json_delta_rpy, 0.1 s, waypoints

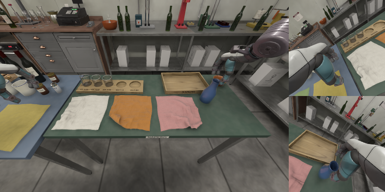R 699 -405 1006, 0 0 -100, 99 -16 0, 73, tips 21 11 153, 33 104 155, 9 105 154. L 564 530 1020, 0 0 -100, -100 0 0, 72, tips 22 -12 153, 34 -104 155, 9 -104 155. Base. Head 0 46. Camera 233 0 1333, 70 0 -72, 0 -100 0

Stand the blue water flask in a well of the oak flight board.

{"right": {"position": {"x": 0.0, "y": 0.0, "z": -30.0}, "grip": 0.55, "thumb": {"thumb_x": 0.0, "thumb_y": 4.4, "thumb_z": 0.0}, "index": {"index_x": 0.0, "index_y": -4.8, "index_z": 0.0}, "middle": {"middle_x": 0.0, "middle_y": -4.8, "middle_z": 0.0}}, "left": {"position": {"x": -0.8, "y": 0.0, "z": -0.2}, "grip": 0.61, "thumb": {"thumb_x": 0.2, "thumb_y": 0.4, "thumb_z": 0.0}, "index": {"index_x": -0.2, "index_y": -0.5, "index_z": -0.1}}, "base": {"forward": -0.7, "left": 0.4, "turn_left": 0.0}, "head": {"pan": -0.7, "tilt": -0.2}}
